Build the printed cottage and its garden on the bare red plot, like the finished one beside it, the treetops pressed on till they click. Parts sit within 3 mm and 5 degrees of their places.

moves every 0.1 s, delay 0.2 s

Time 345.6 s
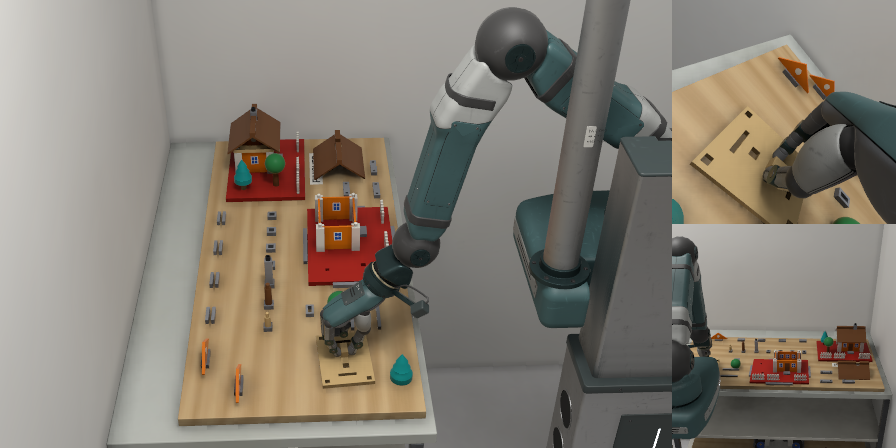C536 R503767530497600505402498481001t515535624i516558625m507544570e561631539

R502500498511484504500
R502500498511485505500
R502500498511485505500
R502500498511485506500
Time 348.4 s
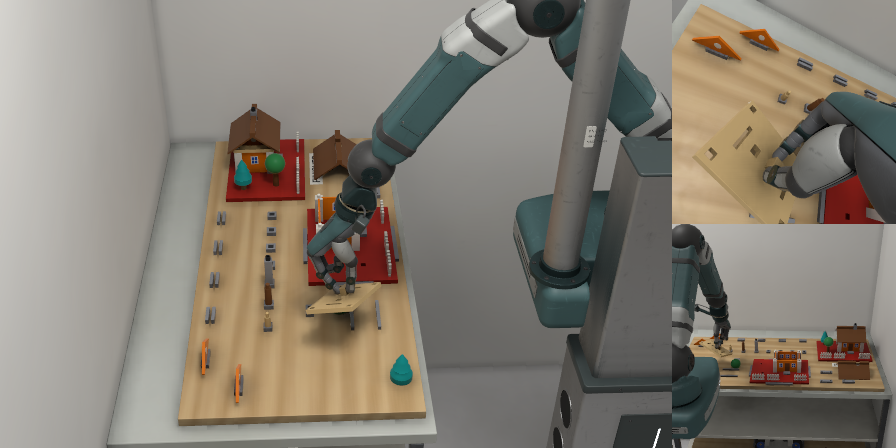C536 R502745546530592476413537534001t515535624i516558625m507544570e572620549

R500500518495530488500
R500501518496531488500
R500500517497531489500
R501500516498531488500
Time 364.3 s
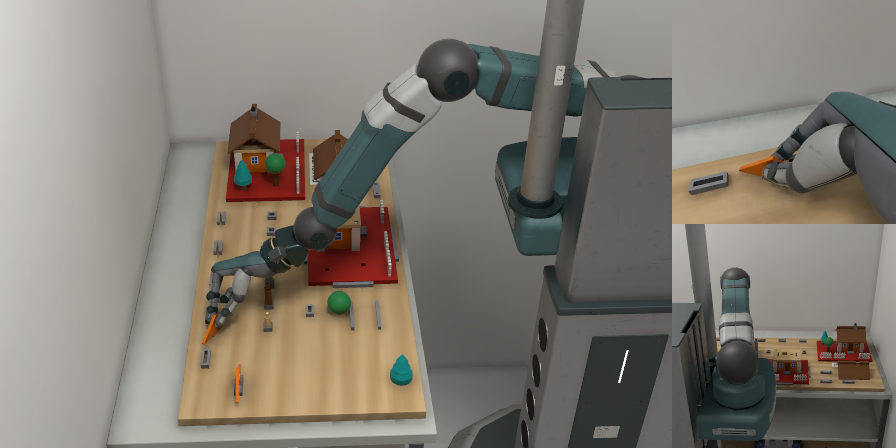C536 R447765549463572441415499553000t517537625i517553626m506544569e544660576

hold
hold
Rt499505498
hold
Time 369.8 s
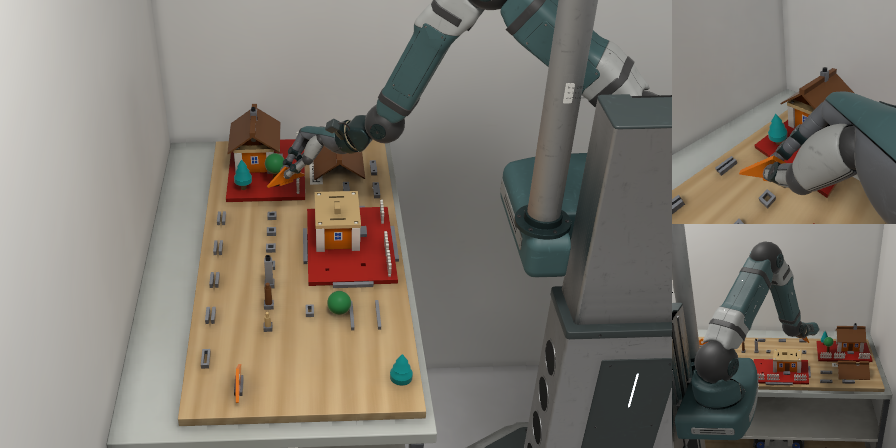C536 R475743632435571474460496591000t516537624i517553626m506544569e564633604

B433500501
B429500501
B427500501
B425500501
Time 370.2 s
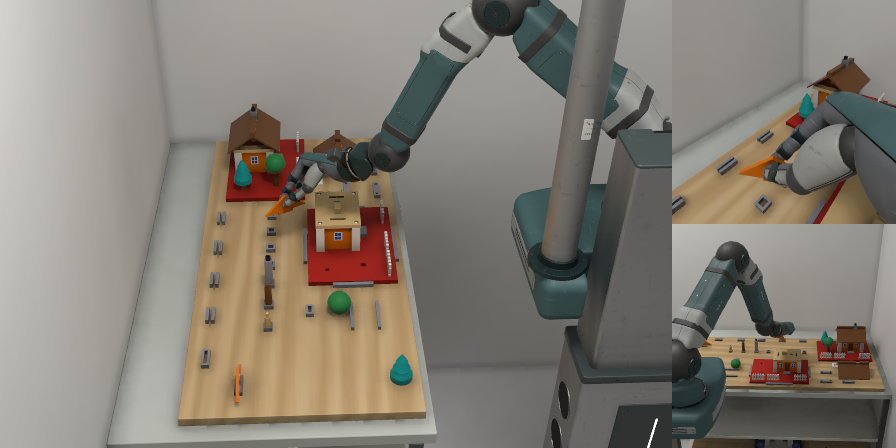C536 R476743605435571474459496591000t516537624i517553626m506544569e564633580

B425500501
B426500501
B428500501
B431500501
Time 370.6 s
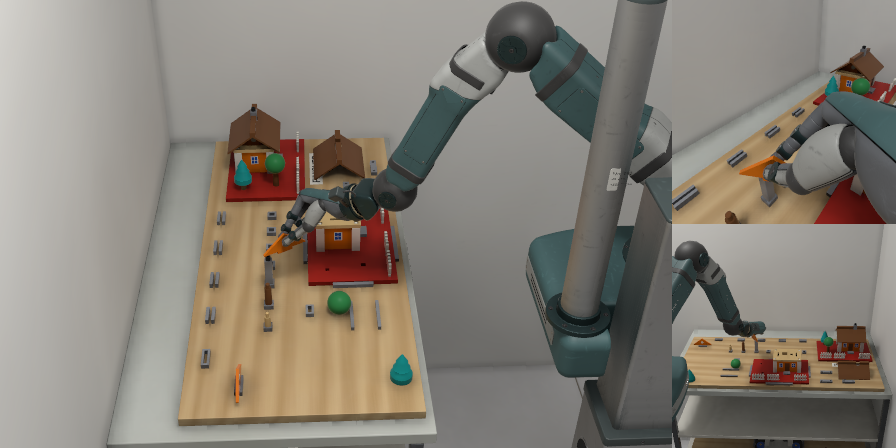C536 R477743575435571474459496591000t516537624i517553626m506544569e566633549

B435500500
B441500500
B448500500
B455500501
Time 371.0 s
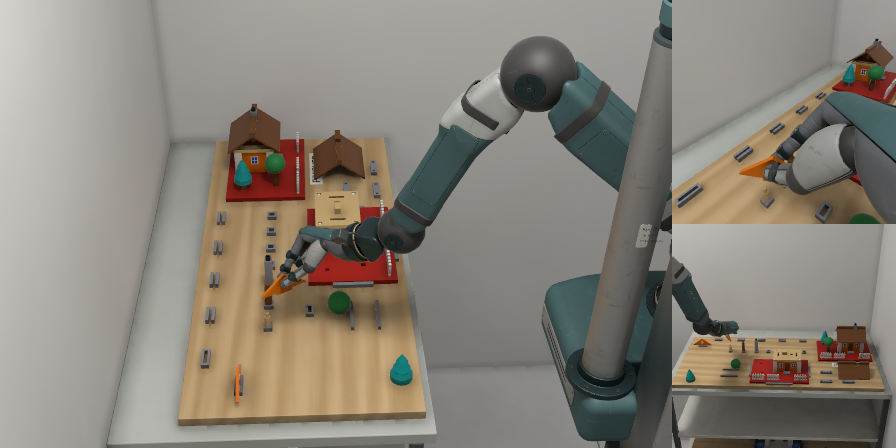C536 R478743547435571474459496591000t516537624i517553626m506544569e567633521

B462500501
B470500501
B480500500
B489500500
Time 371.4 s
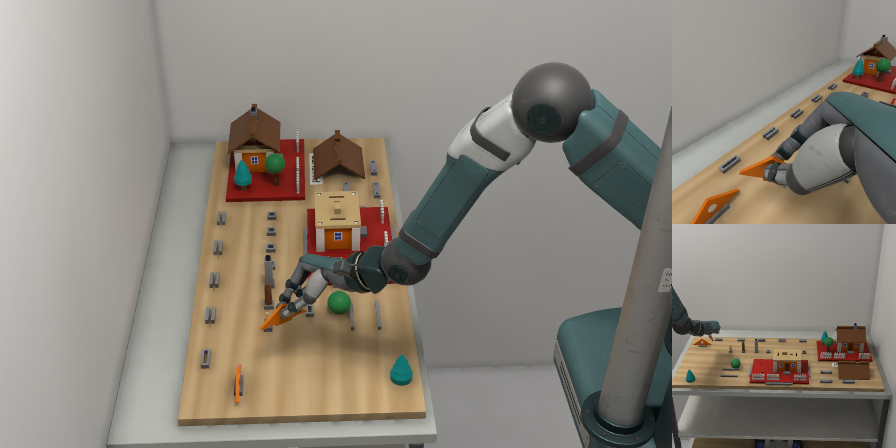C536 R479743529435571474459496591000t516537624i517553626m506544569e568633501

hold
hold
hold
R505494523500504500500
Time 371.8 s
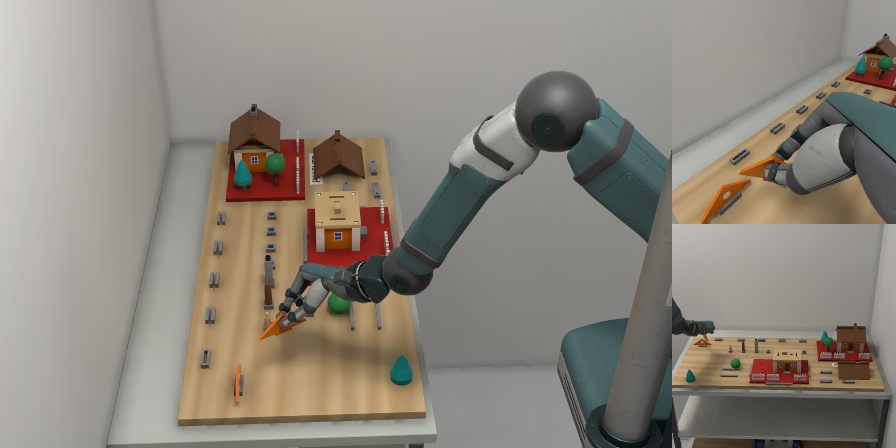C536 R479743525435571474459496591000t516537624i517553626m506544569e568633496

R510489547500508500500
R514490563500511500500
R515496567500511500500t501505499
R515500568500511500500
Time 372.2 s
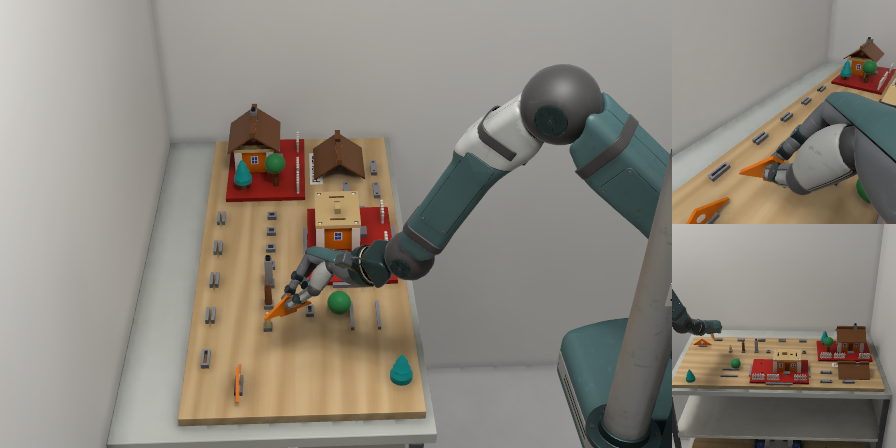C536 R481741537433571478466496594000t516537624i517553626m506544569e570633499

R516500569500511500500
R517499570500511500500
R517500570500511500500
R516500570501510500500
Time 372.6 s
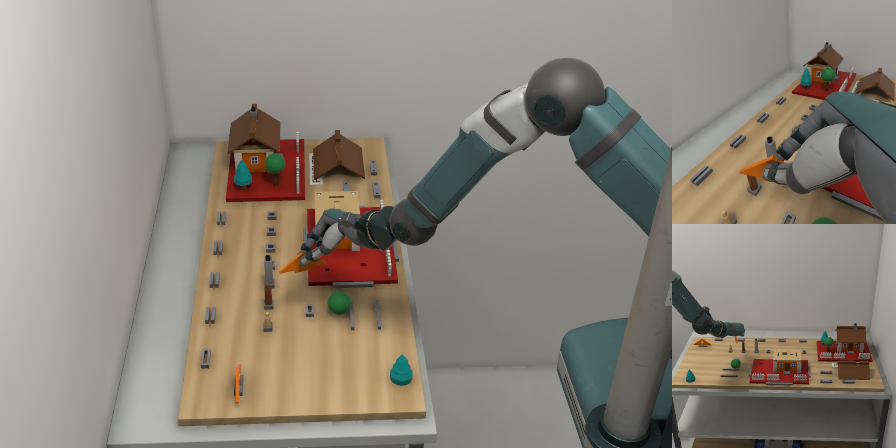C536 R487740564431571489481497598000t516537625i517553626m506544569e574635509

R516500570501510500500
R517500570500510500500
R517500570500509500500
R517500570501509500500
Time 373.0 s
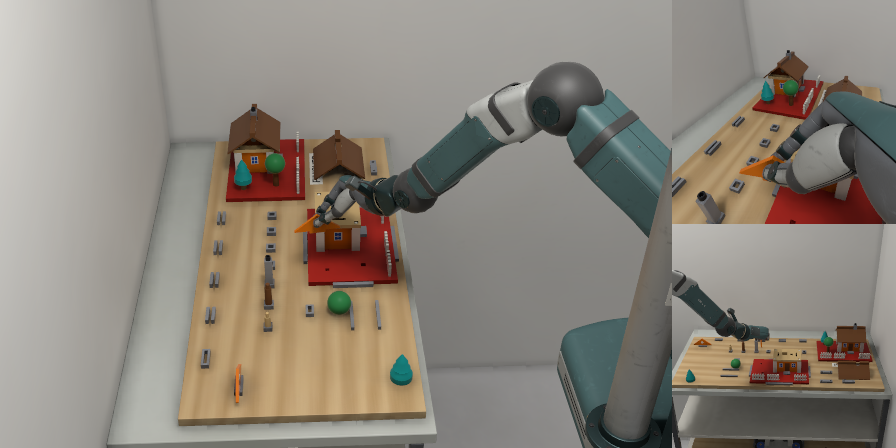C536 R493740592430571499495497600000t516537625i517553626m506544569e577642520

R516501568501508500500
R513509554500506500500
R510517538500504500500
R506514520
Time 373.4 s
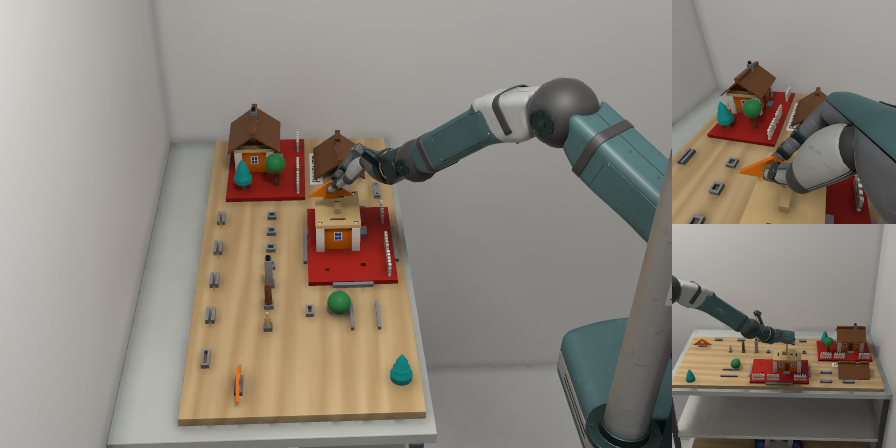C536 R499741620431572507506497600000t516537625i517553626m506544569e580653530

R504506508501501501500
hold
hold
hold
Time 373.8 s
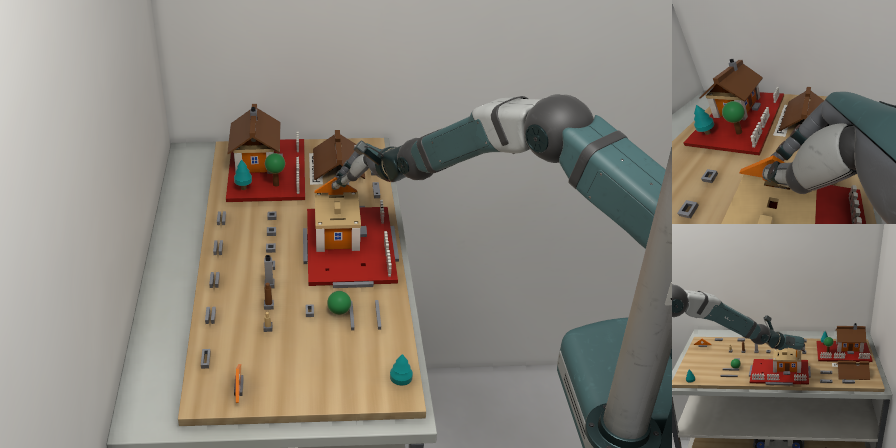C536 R501745627431571509509496599000t516537625i517553626m506544569e581662535

hold
hold
R500500499
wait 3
R499501499500498497500
R498501499499497495500
R498502500499498496500
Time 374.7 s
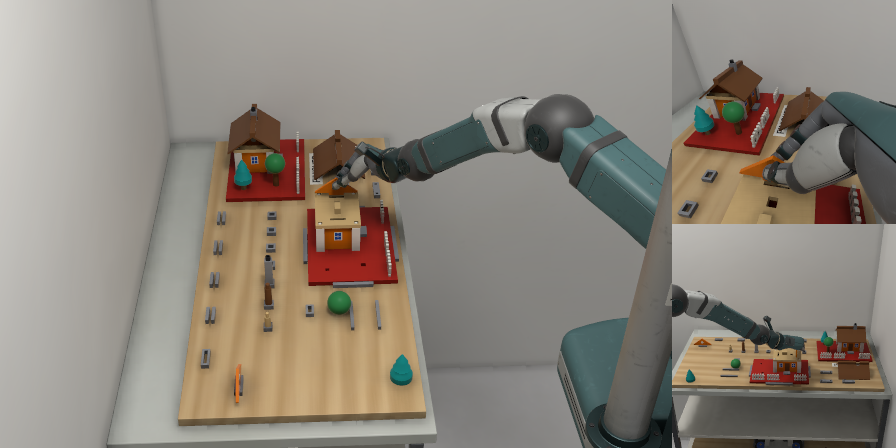C536 R501745627431571509509496600000t516537625i517553626m506544569e581662534

R500503500
R501503500
R500502500
hold
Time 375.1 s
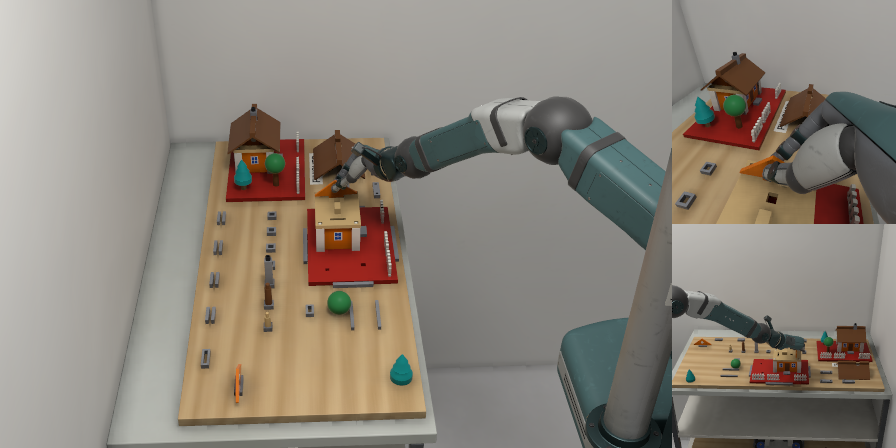C536 R500747626434575507507497600000t516537625i517553626m506544569e580663535

R500501500
hold
hold
R501501500
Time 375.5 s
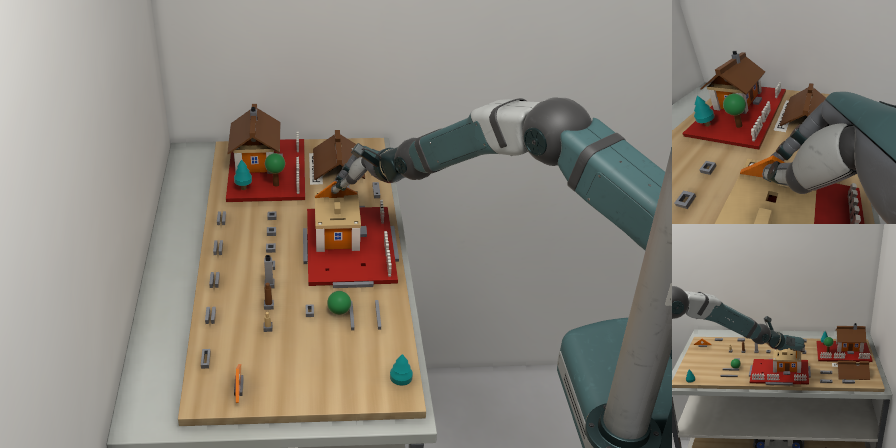C536 R500747626434575507507497600000t516537625i517553626m506544569e580663535

R501503500
R501503500
hold
hold
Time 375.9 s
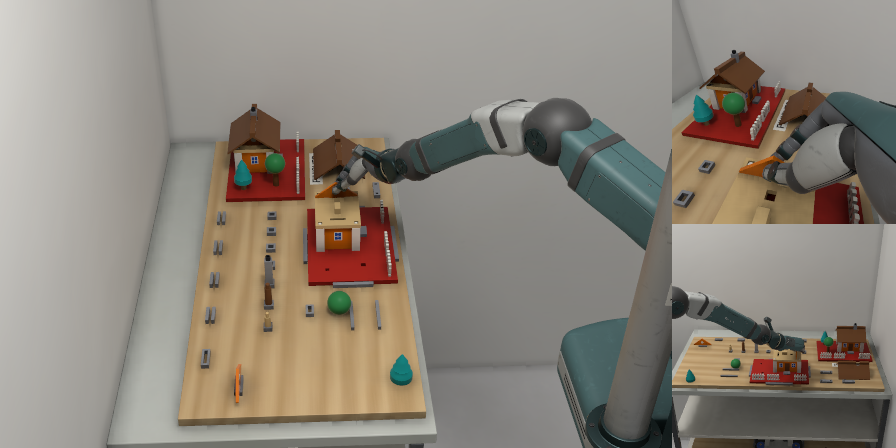C536 R501748626434575507507497600000t516537625i517553626m506544569e580664535

Rt500504499i500496499
Rt500501500i500499500
Rt500499500i500501500
Rt500497500i500503500
Rt500495500i499506500
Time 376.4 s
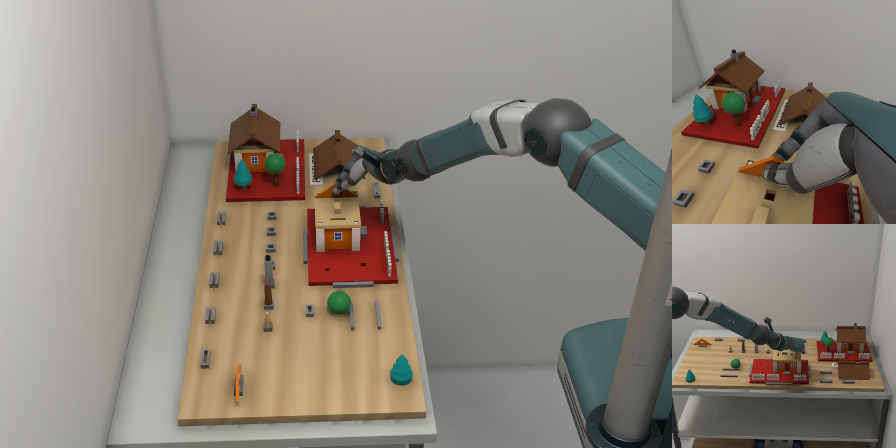C536 R501748626434575507507497600000t516537625i516554626m506544569e580664535

Rt500493499i499512499m500500502
Ri499512498m500500504
Rt499499499i499506498m500500504
Rt499502500i499502500
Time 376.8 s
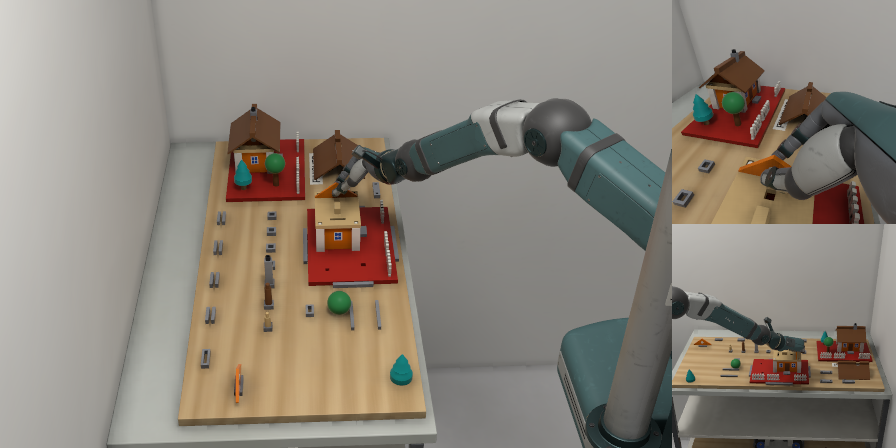C536 R501748626434575507507497600005t516531625i516559626m506544570e580664535

Ri500499501m500500502
Rm500500501
hold
R500497500
R500483500
